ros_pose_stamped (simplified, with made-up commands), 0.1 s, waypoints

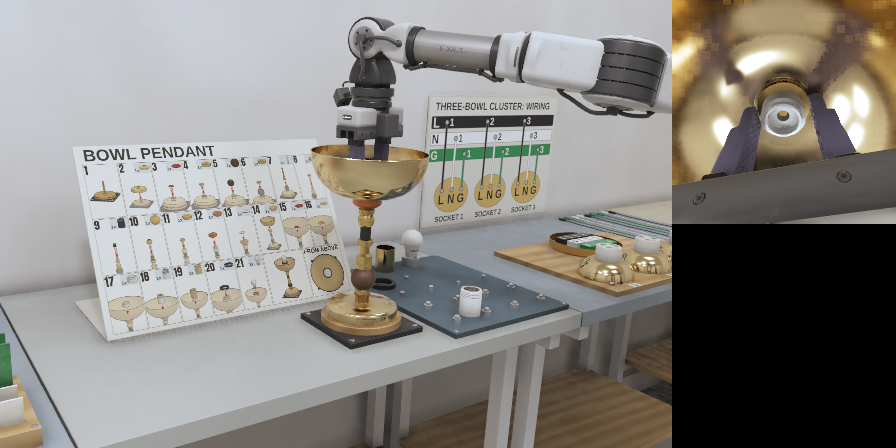R 605 524 237, -1 0 -100, 21 -98 0, 44. Base. Camera -248 1183 425, 80 -56 -23, -57 -82 4
pose: {position: {x: 0.6049, y: 0.5236, z: 0.2366}, orientation: {x: 0.994, y: 0.105, z: -0.004, w: 0.001}}
gripper: {position: 0.0442}
base: {forward: 0.0000, left: 0.0000, turn_left: 0.000}

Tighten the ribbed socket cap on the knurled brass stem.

pose: {position: {x: 0.6043, y: 0.5240, z: 0.2369}, orientation: {x: 0.940, y: 0.341, z: -0.004, w: 0.002}}
base: {forward: 0.0000, left: 0.0001, turn_left: 0.000}
